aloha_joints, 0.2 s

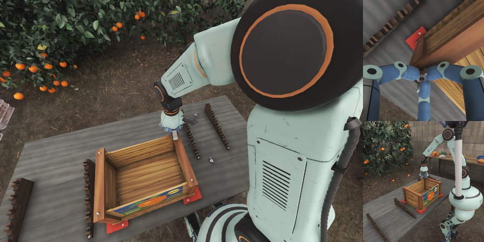R joints -16 13 116 -5 44 -92, 392 106 184, 0 -2 -100, -36 93 -2, 10, tips 0 -15 132, 10 4 132, -10 7 132. Torso joints 277. Base. Head -18 52. Camera 44 186 721, 59 -20 -79, -32 -95 0
[-0.273, 0.227, 2.028, -0.087, 0.762, -1.605, 0.07, 0.000, -0.015, 0.132, 0.010, 0.004, 0.132, -0.010, 0.007, 0.132, 0.277, 0.000, 0.000, 0.000, -0.322, 0.905]

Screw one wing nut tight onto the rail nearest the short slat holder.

[-0.267, 0.231, 2.021, -0.070, 0.769, -1.135, 0.00, 0.000, -0.009, 0.128, 0.005, 0.001, 0.129, -0.005, 0.001, 0.127, 0.277, 0.000, 0.000, 0.000, -0.321, 0.905]
